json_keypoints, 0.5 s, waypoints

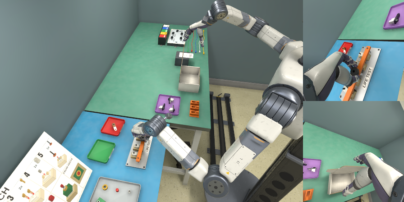R 598 -127 374, 0 0 -100, 100 0 0, 96, tips 15 -12 123, 21 106 124, 4 106 125, -13 107 122, -28 104 102. L 517 405 67, 0 1 -100, -99 12 0, 23, tips 15 -27 125, 24 -64 125, 6 -65 125, -10 -43 56, -22 -42 51. Camera 81 846 886, 48 -56 -67, -76 -66 0
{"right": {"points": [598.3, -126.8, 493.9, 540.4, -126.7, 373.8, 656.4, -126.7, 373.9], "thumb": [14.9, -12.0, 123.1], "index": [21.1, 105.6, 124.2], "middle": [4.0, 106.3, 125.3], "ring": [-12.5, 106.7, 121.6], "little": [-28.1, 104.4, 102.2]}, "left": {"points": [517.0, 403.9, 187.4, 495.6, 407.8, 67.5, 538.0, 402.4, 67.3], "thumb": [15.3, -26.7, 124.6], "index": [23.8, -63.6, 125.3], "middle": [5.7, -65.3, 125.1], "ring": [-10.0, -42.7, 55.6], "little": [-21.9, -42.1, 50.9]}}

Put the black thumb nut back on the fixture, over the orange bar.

{"right": {"points": [599.1, -126.4, 493.5, 541.0, -126.4, 373.5, 657.0, -126.4, 373.5]}, "left": {"points": [516.7, 405.4, 186.3, 505.0, 412.1, 66.3, 529.4, 398.8, 66.4], "thumb": [13.3, -44.8, 119.5], "index": [22.9, -56.0, 123.0], "middle": [5.6, -56.5, 122.1], "ring": [-10.2, -42.5, 55.7], "little": [-21.4, -41.6, 51.3]}}
